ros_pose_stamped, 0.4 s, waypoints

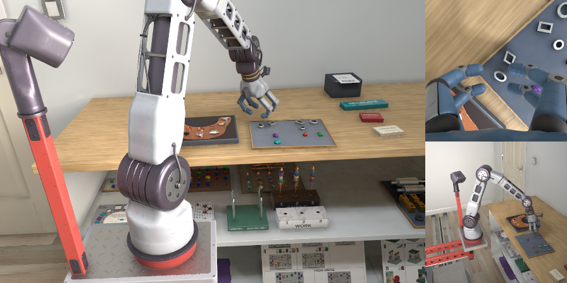R 777 -297 54, 26 -23 -94, -68 -73 -1, 36, tips 18 -26 131, 18 26 131, -18 26 130, -18 -26 130. Base. Camera -352 -149 518, 89 2 -45, -1 -100 -5
pose: {position: {x: 0.7766, y: -0.2969, z: 0.0538}, orientation: {x: 0.917, y: -0.359, z: 0.164, w: 0.061}}
gripper: {position: 0.0360}
thumb: {thumb_x: 0.0184, thumb_y: -0.0261, thumb_z: 0.1309}
index: {index_x: 0.0184, index_y: 0.0260, index_z: 0.1305}
middle: {middle_x: -0.0184, middle_y: 0.0258, middle_z: 0.1304}
ring: {ring_x: -0.0184, ring_y: -0.0260, ring_z: 0.1304}
base: {forward: 0.0000, left: 0.0000, turn_left: 0.000}

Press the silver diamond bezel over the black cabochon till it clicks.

pose: {position: {x: 0.7869, y: -0.3546, z: 0.0240}, orientation: {x: 0.847, y: -0.501, z: 0.151, w: 0.089}}
gripper: {position: 0.0357}
thumb: {thumb_x: 0.0184, thumb_y: -0.0260, thumb_z: 0.1307}
index: {index_x: 0.0184, index_y: 0.0262, index_z: 0.1306}
middle: {middle_x: -0.0184, middle_y: 0.0259, middle_z: 0.1303}
ring: {ring_x: -0.0184, ring_y: -0.0259, ring_z: 0.1303}
base: {forward: 0.0000, left: 0.0002, turn_left: 0.000}
